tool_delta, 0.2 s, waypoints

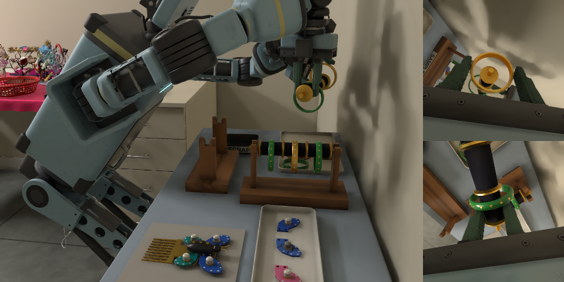R 207 198 910, 0 100 0, 87 0 -49, 29. L 288 197 1084, 40 28 -87, 29 -94 -16, 69. Base. Camera 431, -1 33 95, 100 2 0

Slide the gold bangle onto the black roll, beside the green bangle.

R500500499500500500489 L487500520500501500490 B500500500
